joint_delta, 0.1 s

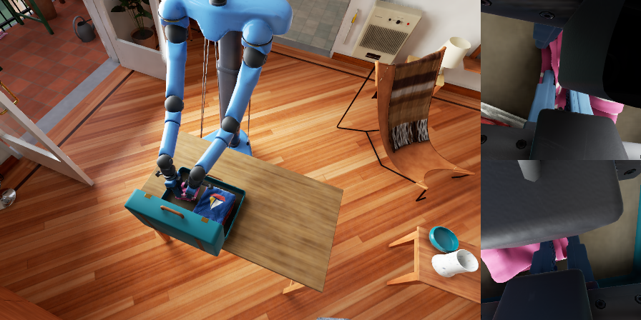R joints -19 43 38 16 -62 -89, 688 52 34, 25 34 -91, 93 17 32, 17. L joints -6 34 56 13 -78 -77, 668 104 28, 18 -24 -95, -98 -16 -15, 17. Torso joints 674. Base. Camera 1097 530 1310, -50 -17 -85, -39 92 4

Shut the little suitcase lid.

R498508482491531495500 L503520464502521491500 B500500500
